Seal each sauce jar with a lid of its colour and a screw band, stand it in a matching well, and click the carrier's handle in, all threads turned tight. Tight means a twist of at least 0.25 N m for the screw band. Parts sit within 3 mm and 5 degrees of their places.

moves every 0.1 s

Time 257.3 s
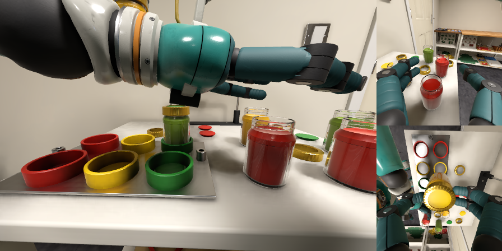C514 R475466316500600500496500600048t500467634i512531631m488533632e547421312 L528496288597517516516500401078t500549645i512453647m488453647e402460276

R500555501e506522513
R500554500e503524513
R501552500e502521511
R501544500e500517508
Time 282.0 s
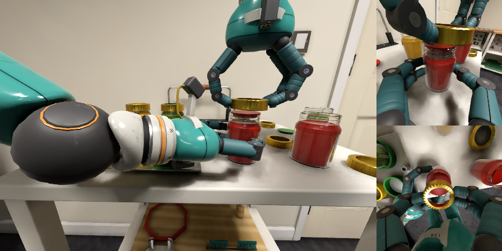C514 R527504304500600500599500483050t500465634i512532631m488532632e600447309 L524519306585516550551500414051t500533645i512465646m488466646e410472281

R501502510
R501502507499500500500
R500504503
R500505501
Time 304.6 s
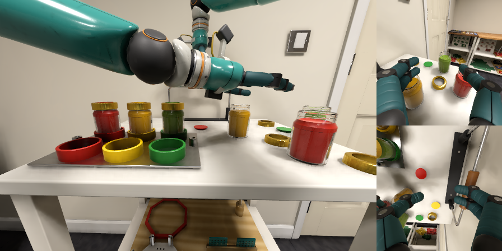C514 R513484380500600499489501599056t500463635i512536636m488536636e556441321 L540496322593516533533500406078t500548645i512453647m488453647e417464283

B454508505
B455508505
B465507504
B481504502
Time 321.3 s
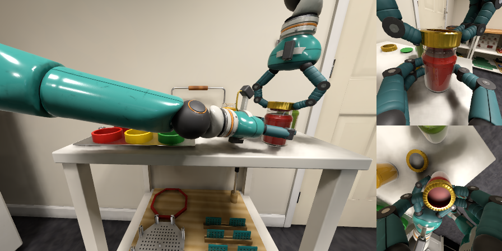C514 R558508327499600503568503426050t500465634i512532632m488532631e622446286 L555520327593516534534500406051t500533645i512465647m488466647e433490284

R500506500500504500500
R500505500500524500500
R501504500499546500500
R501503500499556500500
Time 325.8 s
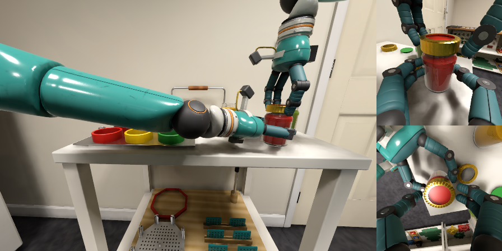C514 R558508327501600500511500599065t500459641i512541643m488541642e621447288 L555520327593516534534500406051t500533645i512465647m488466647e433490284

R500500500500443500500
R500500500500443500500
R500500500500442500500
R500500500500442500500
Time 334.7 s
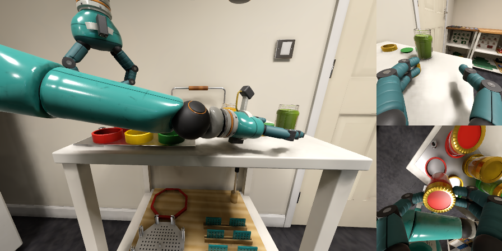C514 R452498330501600500572499570048t500466635i512530631m488533631e525446317 L555520327593516534534500406078t500548645i512454647m488453646e433491284

R486510501e488503495
hold
hold
hold
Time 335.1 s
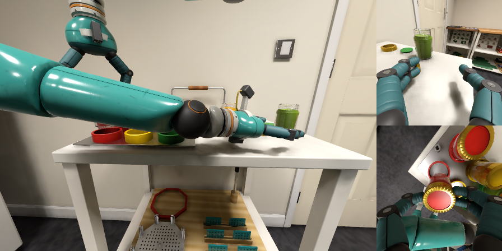C514 R449499330500600501571499570048t500466635i512530631m488533631e521447316 L555520327593516534534500406078t500548645i512454647m488453646e433490284

hold
R494501506498500500500
R489503511497500500500
R490505510
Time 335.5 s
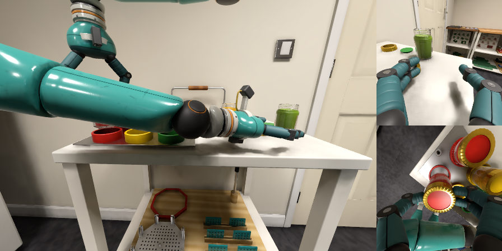C514 R446500333500600498571501570048t500466635i512530631m488533631e518448314 L555520327593516534534500406078t500548645i512454647m488453646e433490284

R494507506499500500500
R497509503
R499511501
R500512500
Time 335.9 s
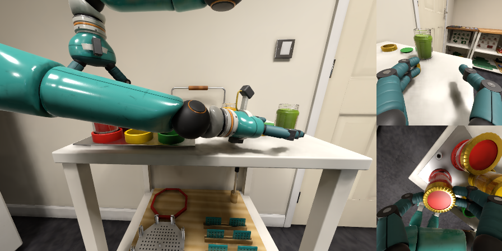C514 R445505334500600497571502570048t500466635i512530631m488533631e515451314 L555520327593516534534500406078t500548645i512454647m488453646e433490284

R501512500
R500510500
R500508500t500527486i500484496m500479493
R500505500
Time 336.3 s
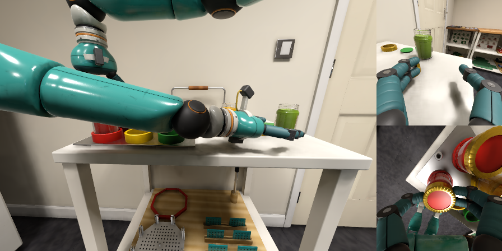C514 R445509334501600497571502570048t500466634i512530631m488533631e516454315 L555520327593516534534500406078t500548645i512454647m488453646e433490284

hold
hold
Rt500529485i500481494m500477491
R500501500t500523489i500485496m500481494
Rt500508498i500494499m500493499
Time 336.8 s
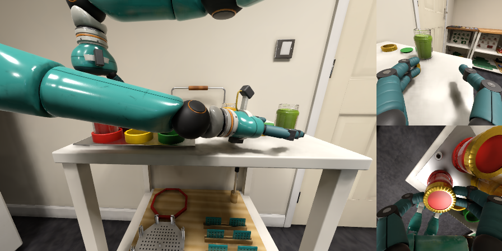C514 R445509334500600497571502570048t500467634i512531632m488533632e516454315 L555520327593516534534500406078t500548645i512454647m488453646e433490284

Rt500499501i500500501m500500501
Rt500498503i500502504m500502504
Rt500497505i500504506m500503506
Rt500497506i500504507m500504507
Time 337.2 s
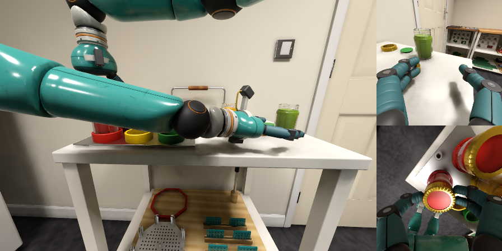C514 R445509334501600497571502570055t500462638i512534636m488536636e516454315 L555520327593516534534500406078t500548645i512454647m488453646e433490284

Rt500495506i500507508m500506508
Rt500497503
Ri500504503m500502503
Rt500500499
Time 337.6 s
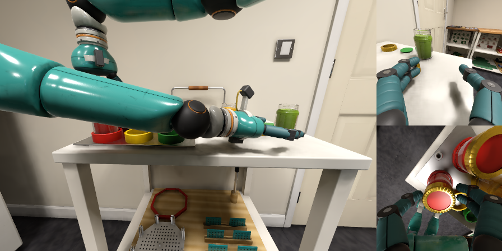C514 R445510334500600497571502570065t500459643i512540643m488541643e516454315 L555520327593516534534500406078t500548645i512454647m488453646e433490284

Ri500501500
Rt500499499
hold
hold
R500485500
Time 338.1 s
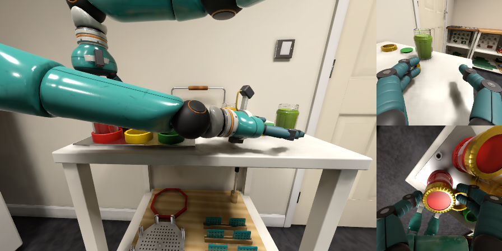C514 R445510334500600497571502570066t500458642i512541643m488541643e516454315 L555520327593516534534500406078t500548645i512454647m488453646e433490284

R502471501
R510469504500497500500
R520476509500493500500e518486506
R535482518500488500500e532487512
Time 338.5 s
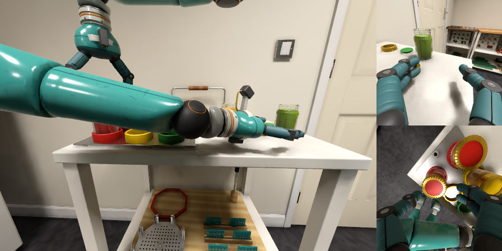C514 R450498336500600497568502574066t500458642i512541643m488541643e520448315 L555520327593516534534500406078t500548645i512454647m488453646e433491284

R548486524500484500500e544491516
R555491527500482500500e551497516
R556495527500481500500e550500513 L498499500500499500500
R556498527500481500500e549500509 L486497499500496500500
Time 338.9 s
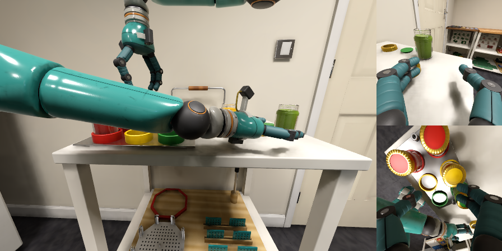C514 R472494347500600498547502588066t500458642i512541643m488541643e540446322 L554520326593516534535500406078t500548645i512454647m488453646e432490284

R556500527500481500500 L472496498500492500500
R555501527500482500500 L458493498500489500500
R555502528500482500500 L450492498500487500500
R556504528501481500500 L445491497500485500500
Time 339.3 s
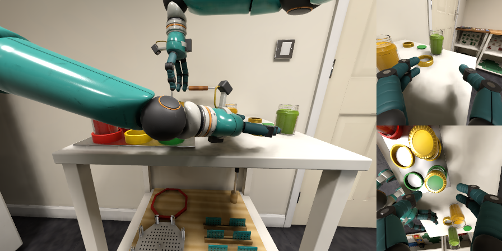C514 R496494358500600498521502598066t500458642i512541643m488541643e560448324 L538518326586516548549500413078t500548645i512453647m488453646e421479284

R556504528501481500500 L444491497500484500500
R556505527501481500500e534502495 L444491497500484500500
R554505527501481500500e530501494 L445491497500485500500
R551506525501483500500e526502494 L449491498500486499500
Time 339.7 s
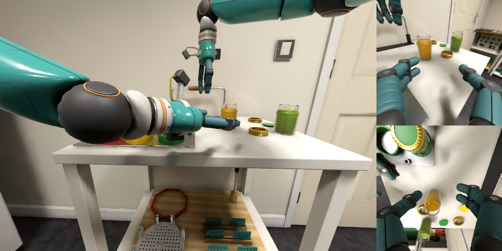C514 R521496369500600500493500600066t500458642i512541643m488541643e575449322 L513514325572516567568500427078t500548645i512453647m488453646e405471278

R544506521500485500500 L457493498500488499500
R526503513500491500500 L474496499500492500500
hold
R500500500
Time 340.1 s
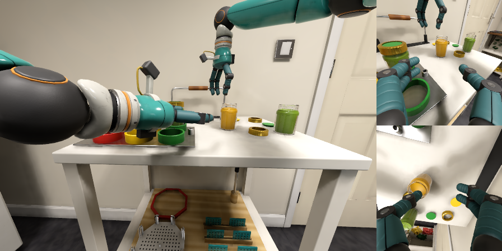C514 R533498375500600500479500598066t500458642i512541643m488541643e581450320 L501512324564516575576500436078t500548645i512453647m488453646e397469274

R500500500
hold
L500500500
B501498500
B503493500
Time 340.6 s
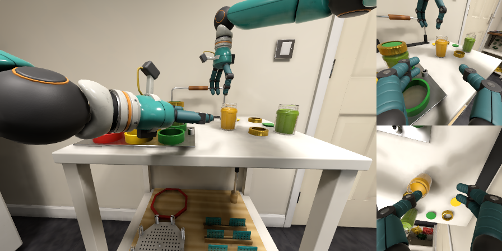C514 R533498375500600500479500598066t500458642i512541643m488541643e581450320 L501512325564516575576500435078t500548645i512453647m488453646e398469274

B505487501
B508480501
B510474501
B511469501
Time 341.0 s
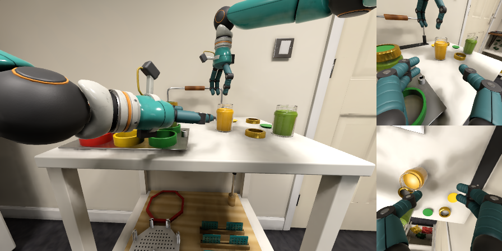C514 R533498375500600500479500598066t500458642i512541643m488541643e581450320 L501512325564516575576500435078t500548645i512453647m488453646e398469274

B512467501
B513466501
B513467501
B512469501
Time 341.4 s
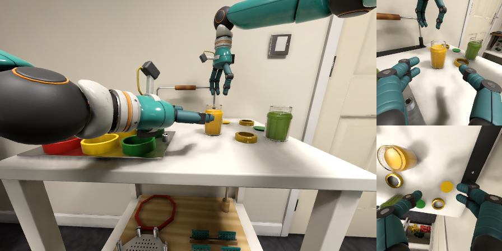C514 R533498375500600500479500598066t500458642i512541643m488541643e581450320 L501512325564516575576500435078t500548645i512453647m488453646e397469274

B510473501
B508479501
B505485501
B503492500
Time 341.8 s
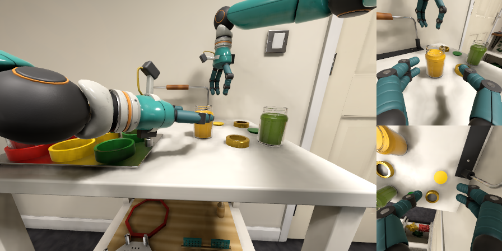C514 R533498375500600500479500598066t500458642i512541643m488541643e580450320 L501512325564516575576500435078t500548645i512453647m488453646e397469274

hold
hold
hold
hold
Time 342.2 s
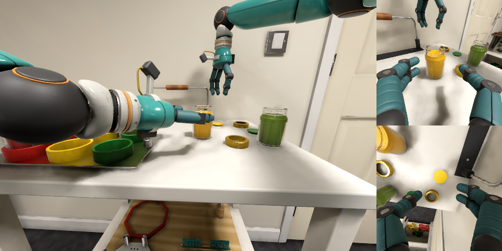C514 R533498375500600500479500598066t500458642i512541643m488541643e581450320 L501512325564516575576500435078t500548645i512453647m488453646e398469274

hold
hold
hold
R500512500500499500500t500502497i500496494m500496494
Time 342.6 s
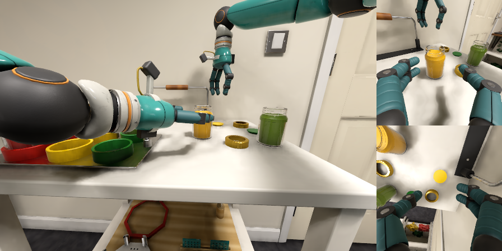C514 R533498375500600500479500598066t500458642i512541643m488541643e581450320 L501512325564516575576500435078t500548645i512453647m488453646e397469274

R500524500t500505495i500498497m500497497
R500532501500498500500t500511498i500493499m500493499
R500534501t500500499i500499497m500498497 L500501500
R500532500500498500500t500502498i500499500m500499500 L500506499
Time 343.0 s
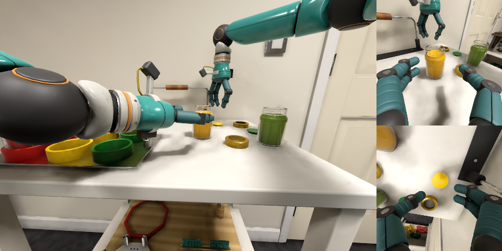C514 R533512375500600500476500597054t500464638i512535639m488535639e582456321 L501512324564516575576500435078t500548645i512453647m488453646e397469274

R500525500t500511498i500490497m500490497 L501511499
R500514500t500497500i500501498m500501498 L500509499
Rt500501499i500499499m500499499
Rt500507497i500494498m500495498 L500500500
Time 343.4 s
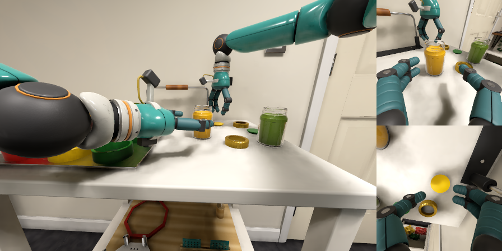C514 R533517375500600500475500597050t500466637i512533637m488533637e582459321 L501515324564516575576500435078t500548645i512453647m488453646e398472274

Rt500499499i500502500m500502500
Rt500495499i500503499m500504499
hold
Rt500495499
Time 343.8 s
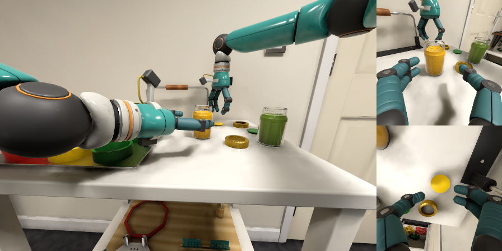C514 R533517375500600500475500597054t500464635i512535636m488535636e582459321 L501515324564516575576500435078t500548645i512453647m488453646e398472274

hold
R500502500i500501500 L499501501
R499511501 L497502506
R498521502 L495504511
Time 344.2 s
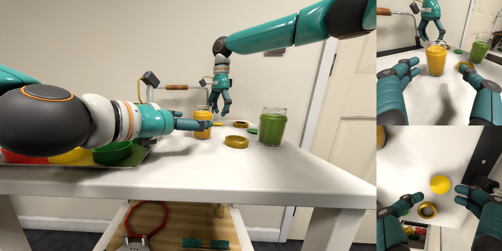C514 R533520376500600500475500597056t500463635i512536636m488536636e582460321 L500516326564516575576500435078t500548645i512453647m488453646e397472274

R498524502e499507500 L501507515
R498521501 L510509517
R500517501 L515508518
R500514500 L516506518
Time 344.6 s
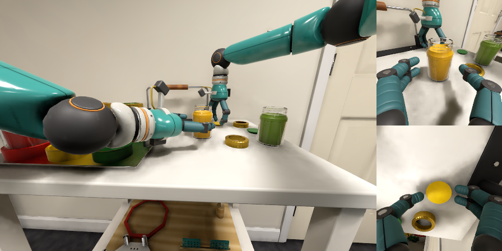C514 R533528376501600500475500597056t500463635i512536636m488536636e581463322 L504519333564516575576500435078t500548645i512453647m488453646e401475276

R500508500500500501500 L513504515
L510501512
L506500507
hold
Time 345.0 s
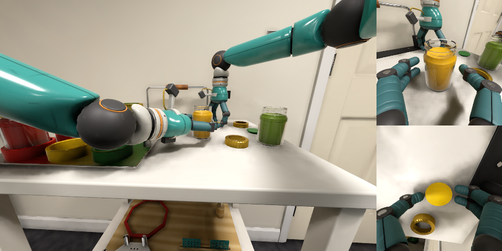C514 R532529376500600500475500597056t500463634i512536636m488536636e581464322 L508520338564516575576500435078t500548645i512453647m488453646e406476279

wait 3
Rt500502498i500496494m500495495 Lt500495500i500503499m500505500
R500502500t500505495 Lt500487500i500511499m500512500
Ri500496495m500495495 Lm500512500
Ri500496499m500496498 Lt500488500i500512500m500512500
